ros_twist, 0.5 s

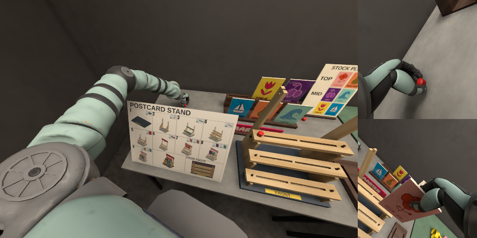R 451 -329 421, 16 5 -99, 95 25 17, 3, tips 13 31 105, 21 46 106, 6 47 106. L 653 306 14, -1 0 -100, -99 11 1, 19, tips 13 -25 105, 20 -56 105, 5 -55 106. Base. Head 28 44. Camera 125 38 574, 55 34 -77, 47 -88 -6

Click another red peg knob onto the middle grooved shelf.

right_twist: {linear: {x: 0.000, y: 0.000, z: 0.000}, angular: {x: 0.00, y: 0.00, z: 0.00}}
right_gripper: {position: 0.000}
right_thumb: {thumb_x: 0.000, thumb_y: 0.000, thumb_z: 0.000}
right_index: {index_x: 0.000, index_y: 0.000, index_z: 0.000}
right_middle: {middle_x: 0.000, middle_y: 0.000, middle_z: 0.000}
left_twist: {linear: {x: 0.000, y: 0.000, z: 0.000}, angular: {x: 0.00, y: 0.00, z: 0.00}}
left_gripper: {position: 0.000}
left_thumb: {thumb_x: 0.000, thumb_y: -0.015, thumb_z: -0.003}
left_index: {index_x: 0.000, index_y: 0.011, index_z: 0.000}
left_middle: {middle_x: 0.000, middle_y: 0.011, middle_z: -0.003}
cmd_vel: {linear: {x: 0.000, y: 0.000}, angular: {z: 0.000}}
head: {pan: 0.00, tilt: 0.00}
